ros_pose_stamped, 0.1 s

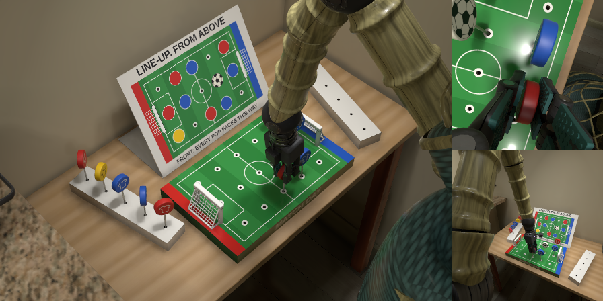R 548 -265 120, -3 -16 -99, -99 14 0, 19. Camera 10 686 1462, 39 -52 -76, -79 -61 0
pose: {position: {x: 0.5475, y: -0.2653, z: 0.1199}, orientation: {x: 0.652, y: -0.753, z: 0.053, w: 0.065}}
gripper: {position: 0.0192}

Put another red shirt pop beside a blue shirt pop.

pose: {position: {x: 0.5474, y: -0.2651, z: 0.1202}, orientation: {x: 0.652, y: -0.753, z: 0.053, w: 0.065}}
gripper: {position: 0.0332}
